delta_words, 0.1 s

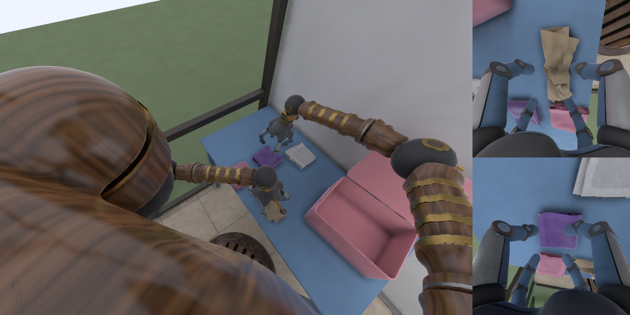R 203 755 563, -13 99 6, -9 4 -99, 79, tips 0 -49 179, 49 0 179, 0 49 179, -50 0 178. L 158 796 277, 21 97 12, -27 18 -95, 102, tips 0 64 179, 58 0 179, 0 -58 179, -58 0 179. Base. Head 35 58. Camera 1684, 0 85 53, 100 0 0

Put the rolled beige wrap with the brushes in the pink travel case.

R right 0 open 1t500500500i500500500m500500500r501500500 L right 3 down 11 away 7 ccw 1 close 3t500497500i498500499m500502499r502500499 B500500500 E499500
